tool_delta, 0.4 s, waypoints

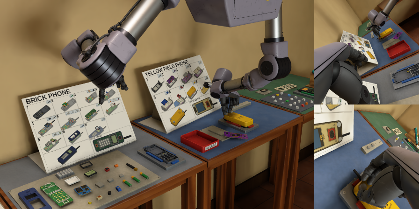R 309 709 1714, -1 100 0, 51 1 86, 19, tips 15 30 124, 22 64 125, 5 64 125, -11 40 66, -27 38 59. L -176 474 1341, 13 99 11, -64 17 -75, 96, tips 15 12 123, 26 -105 124, 5 -106 125, -16 -106 122, -40 -102 103. Base. Camera 767, -1 36 93, 100 3 0

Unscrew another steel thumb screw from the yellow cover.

R501502499499500607501t500499500i500501500m500500500r500500500l500500499 L500500500t500500500m500500500
